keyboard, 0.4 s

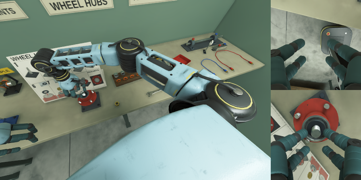R -318 444 263, 0 100 0, -18 0 -98, 26, tips 18 -22 131, 19 21 131, -19 20 131, -19 -20 131. L -409 383 19, 1 100 0, 85 0 53, 38, tips 19 27 131, 19 -27 131, -19 -27 131, -19 27 131. Base. Head -35 58. Camera 569, 0 85 53, 100 0 0

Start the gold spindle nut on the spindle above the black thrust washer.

R> d78 r38 w25 z23 thumb 0 -5 0 index 0 5 0 middle 0 6 -1 ring 0 -6 -1 L> d78 f7 w66 q28
